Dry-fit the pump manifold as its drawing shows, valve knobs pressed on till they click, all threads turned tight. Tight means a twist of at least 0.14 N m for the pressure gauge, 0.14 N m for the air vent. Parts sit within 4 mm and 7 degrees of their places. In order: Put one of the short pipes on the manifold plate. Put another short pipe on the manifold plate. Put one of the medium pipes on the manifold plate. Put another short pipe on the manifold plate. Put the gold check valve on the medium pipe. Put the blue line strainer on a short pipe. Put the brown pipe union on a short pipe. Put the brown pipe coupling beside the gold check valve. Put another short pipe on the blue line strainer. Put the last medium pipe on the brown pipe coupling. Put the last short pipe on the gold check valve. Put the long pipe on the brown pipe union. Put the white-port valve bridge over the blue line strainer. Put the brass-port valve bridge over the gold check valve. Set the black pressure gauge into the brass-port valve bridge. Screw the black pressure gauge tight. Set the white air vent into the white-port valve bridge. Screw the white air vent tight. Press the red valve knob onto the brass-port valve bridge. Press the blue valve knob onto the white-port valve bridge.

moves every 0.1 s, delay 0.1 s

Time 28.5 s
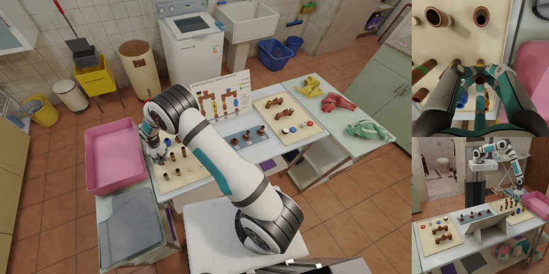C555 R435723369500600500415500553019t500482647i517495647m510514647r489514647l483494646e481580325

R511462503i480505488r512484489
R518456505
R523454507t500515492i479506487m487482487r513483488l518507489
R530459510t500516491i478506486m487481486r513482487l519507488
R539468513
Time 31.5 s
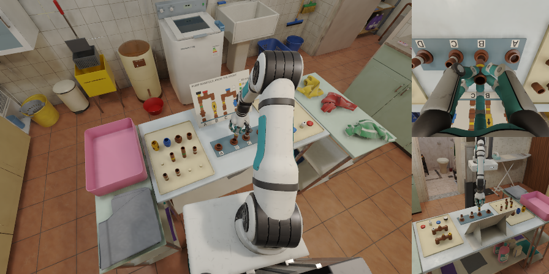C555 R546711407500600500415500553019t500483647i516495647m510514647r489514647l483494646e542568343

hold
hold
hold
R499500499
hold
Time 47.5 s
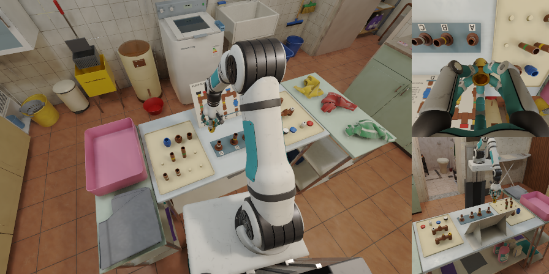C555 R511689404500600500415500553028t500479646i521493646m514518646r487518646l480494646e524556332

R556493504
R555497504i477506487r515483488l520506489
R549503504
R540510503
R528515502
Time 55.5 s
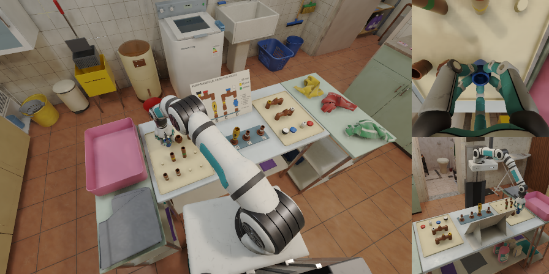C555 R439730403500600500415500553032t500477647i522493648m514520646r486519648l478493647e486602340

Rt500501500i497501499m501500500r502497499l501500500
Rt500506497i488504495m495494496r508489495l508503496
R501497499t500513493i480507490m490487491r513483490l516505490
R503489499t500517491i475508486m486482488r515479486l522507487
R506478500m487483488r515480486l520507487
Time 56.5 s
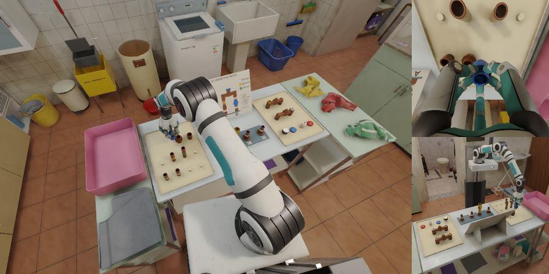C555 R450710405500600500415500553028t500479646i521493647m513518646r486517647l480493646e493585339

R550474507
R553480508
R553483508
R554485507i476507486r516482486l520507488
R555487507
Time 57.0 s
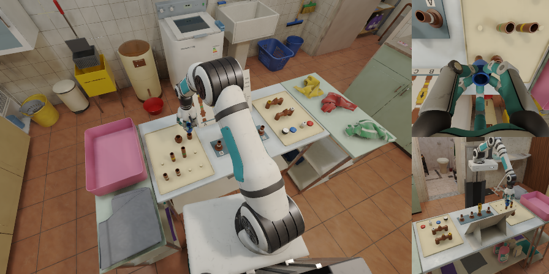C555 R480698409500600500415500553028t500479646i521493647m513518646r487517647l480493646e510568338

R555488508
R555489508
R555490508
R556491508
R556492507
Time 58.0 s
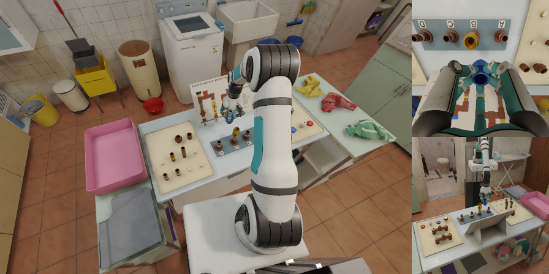C555 R540689418500600500415500553028t500479646i521493647m513518646r487518647l480494646e539562339

R555496507
R555497508
R555499508
R555501507
R553507507i476506486m486484488r516482487l520505488
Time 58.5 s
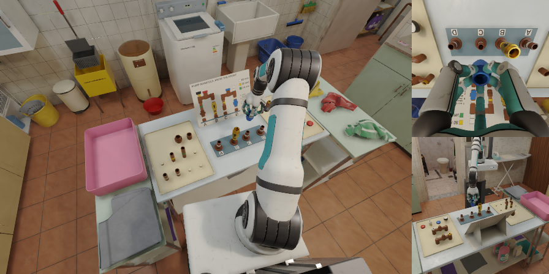C555 R569689423500600499415500553028t500479646i521493647m513518646r487518647l480494646e553567341

R549513507
R541520505
R533523504
R522524502
R513521501
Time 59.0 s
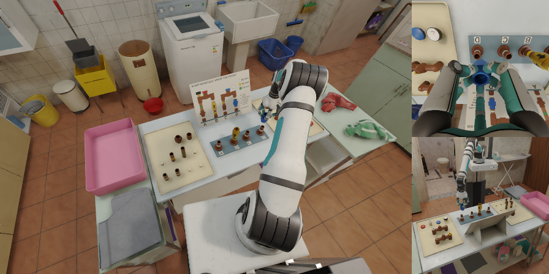C555 R589698426500600499415500553028t500479646i521493647m513518646r487517647l480493646e562578345

R505515500
R501510499
hold
hold
R499499499
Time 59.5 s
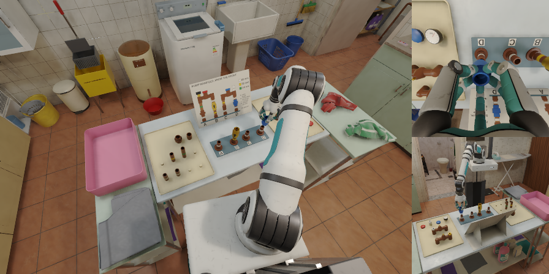C555 R591705426500600500415500553028t500479646i521493647m513518646r487517647l480493646e564583347

R499499499
hold
Rr516483487
R499499499
R498499499
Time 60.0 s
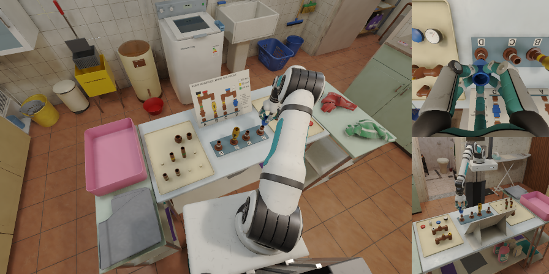C555 R591705426500600500415500553028t500479646i521493647m513518646r487518647l480493646e564583347

hold
hold
hold
R499508498
R498517498501500501500
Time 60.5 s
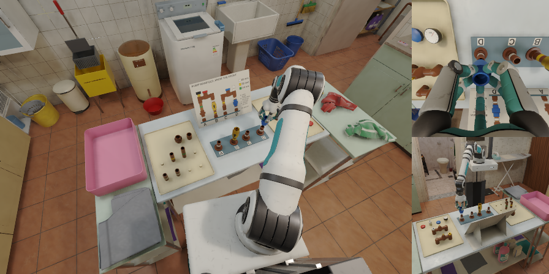C555 R591706426500600500415500553028t500479646i521493647m513518646r487518647l480493646e564584348

R498518499
R500513499
R500510499
R500509499t501516491r517484488
R499509499
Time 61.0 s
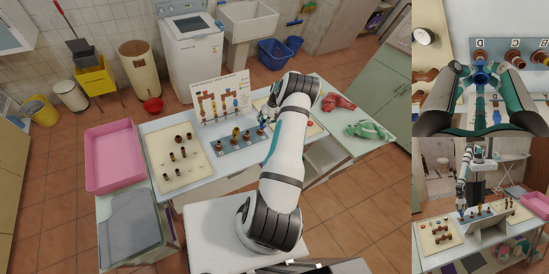C555 R590714426499600500415499553028t500479646i521493647m513518646r487518647l480493646e565588349

R499508499
hold
R500500498
hold
R500500499
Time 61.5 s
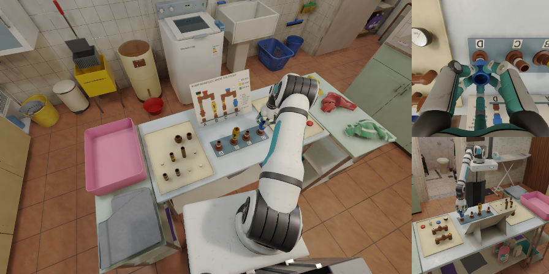C555 R590717426499600500415499553028t500479646i521493647m513518646r487518647l480494646e565591350

hold
Rt501511494i483504491m489488492r512488492l514504492
Rt500503498i495501498m497496498r504496498l504501498
R500499499t500499500i501500500m500501500r500501500l499500500
R500498499
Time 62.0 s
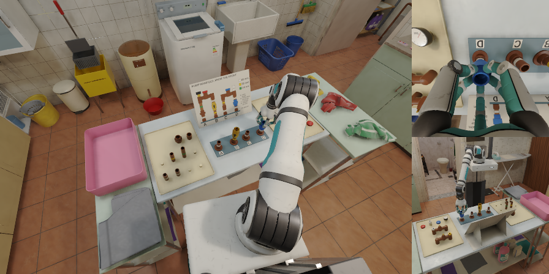C555 R590717426499600500415499553029t500478646i522493647m514519646r487518647l479493646e565591350

Rm500501500r500501500
R499497499t500499500i500500499l500500499
R499494498t500497499i503499499m502502499r498502499l497499499
R499485498t500492500i508497500m504506500r495507499l492497500
R496475498500500499500t500490500i510496500m506509500r494509499l490496501
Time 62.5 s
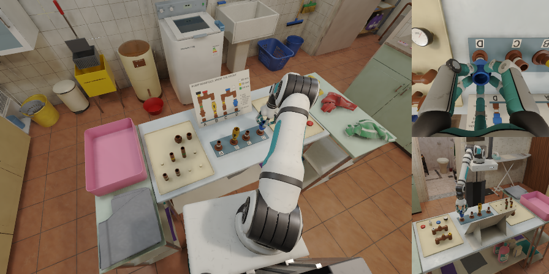C555 R590715426499600500415499553035t500475646i524492646m515521646r485521647l477493645e565590350

R484467497i507497500m504506501r495506500l492497501
R471465496i503499500
R460471495r499500500
R454480493
R450490492
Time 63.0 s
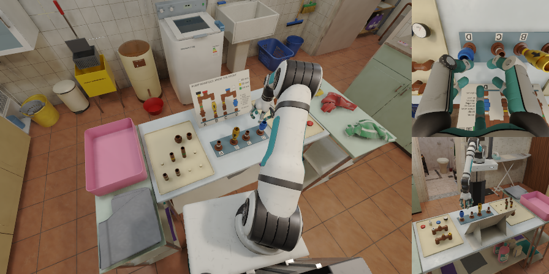C555 R574699424500600501415500553052t500466646i532489647m520528647r480527646l468489646e555574345

R448496492t500500501
R446500492
R446501493
R447503493
R448504492
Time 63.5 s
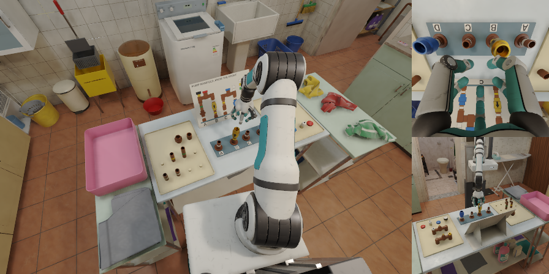C555 R545699421501600500415500553052t500466647i532489647m520528647r480527646l468489646e541569344

R448505492
R448505493
R448507492
R448507492
R448507492
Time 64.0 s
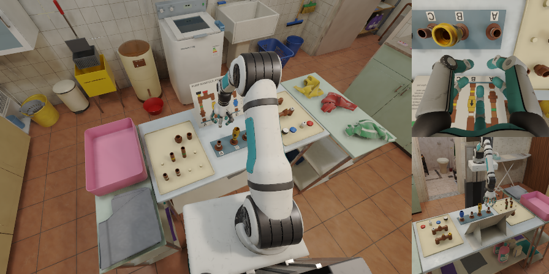C555 R517703417501600500415500553052t500466647i532489647m520528647r480527646l468489646e527570344

R448507492
R448508492
R449508493
R449508493
R449509492
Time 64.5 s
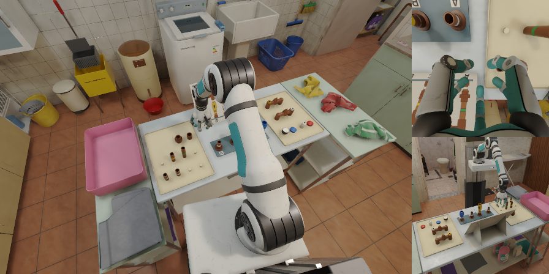C555 R491707414501600500415500553052t500466647i532489647m520528647r480527646l468489646e515573343

R449510492
R450512493
R452516493
R456520494
R466523495
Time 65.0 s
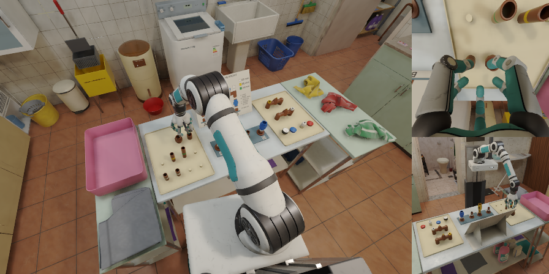C555 R463715410501600500415501553052t500466647i532489647m520528647r480527646l468489646e501583343

R478523496500500501500
R490519497
R498513499
R501506499
hold
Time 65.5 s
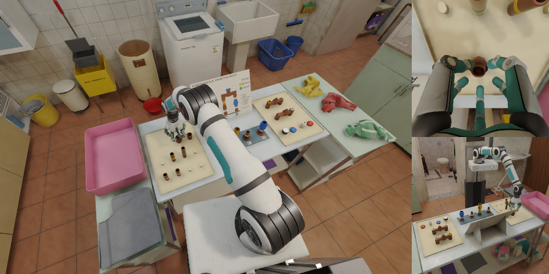C555 R455725409500600500415500553052t500466647i532489647m520528647r480527646l468489646e494595343

hold
hold
hold
R502499500
R503499500
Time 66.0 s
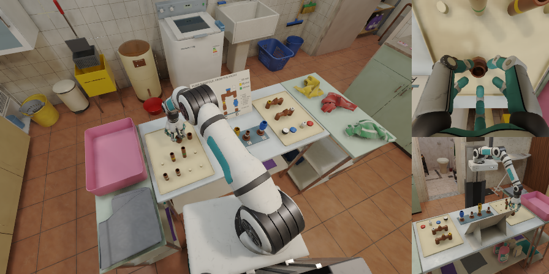C555 R455725409500600500415500553052t500466647i532489647m520528647r480527646l468489646e494595344

hold
hold
R501500499t500501500r500501500
R503507500t500505500i496501500m498497500r502498500l503501500
R505514500t500506500i495502500m497496500r503497500l504502500
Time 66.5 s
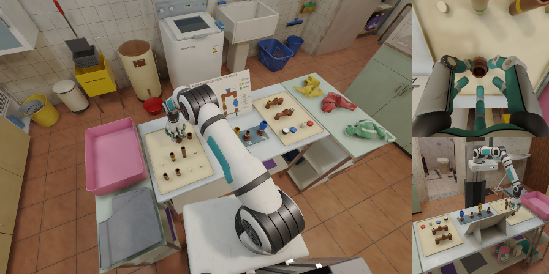C555 R455727410500600500415500553051t500468647i532490647m520527647r480527646l468489646e495596344

R504515500t500506500i495502500m497496500l504502500
R502511500t500506500i495502500m497496500r503496500l504502500
Rt500506500i495502500m497496500r503496500l505501500
Rt500506500i495502500m497496500r503496500
Rt500506500i495502500m497496500r503496500l505501500
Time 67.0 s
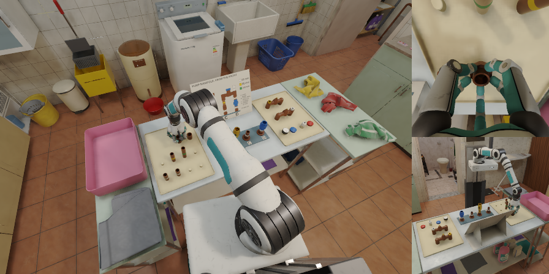C555 R456732410500600500415500553034t500478647i524492647m515521647r484522646l475492647e494600345

R501499499t500506500i495501500m497496500r503496500l505502500
Rt500501499m500499499r501498500l505502500
Ri499500499r500500499l505502500
Rt500504499i497501499m498497499r502498499l501500500
Rt500510496i489503494m493490495r507491495l508503495
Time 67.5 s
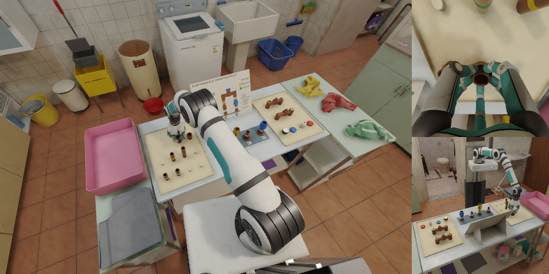C555 R456732410500600500415500553032t500479647i522493647m515521647r485521647l479493647e494600345

R502497499t500516493i480506490m488483491r512484491l516505490
R503489499t500519490i476508486m485479486r515480487l522507487
R505478499l520506488
R516468496
R529462494
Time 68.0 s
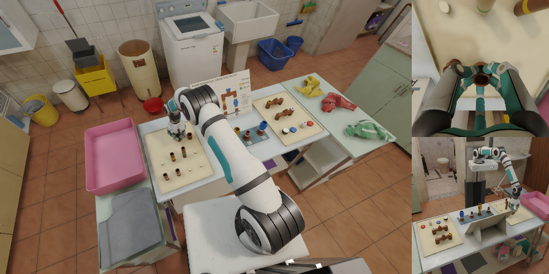C555 R458726409500600500415500553028t500482647i520494647m514520647r486519646l481494646e495596344

R540464492
R546468490
R549471489
R550473489
R551475489
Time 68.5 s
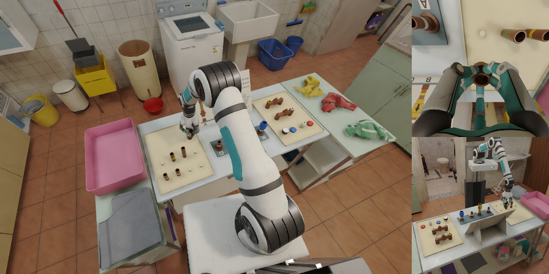C555 R480709405499600501415499553028t500482647i520494647m514520647r486519646l481494646e507574340

R552477489
R553482489
R553489489
R548497489
R541504491m486479486r516482487
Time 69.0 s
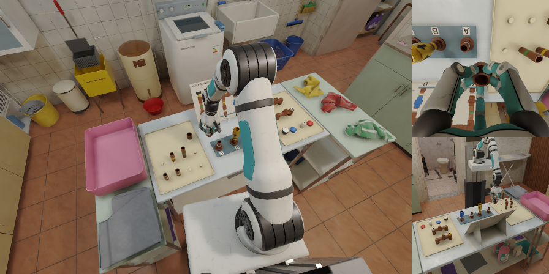C555 R508700399499600500415499553028t500482647i520494647m514520647r486519646l481494646e522560335

R531511493
R520514496
R510513497
R503510498
R501505499
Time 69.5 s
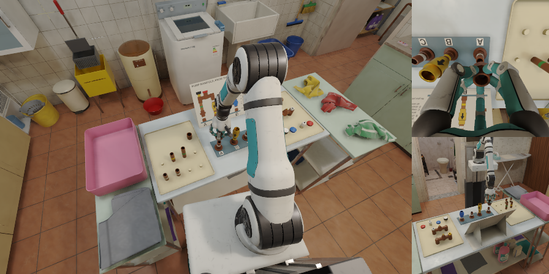C555 R519707397500600500415500553028t500482647i520494647m514520647r486519646l481494646e528561337

hold
hold
hold
R502508499
R503517499
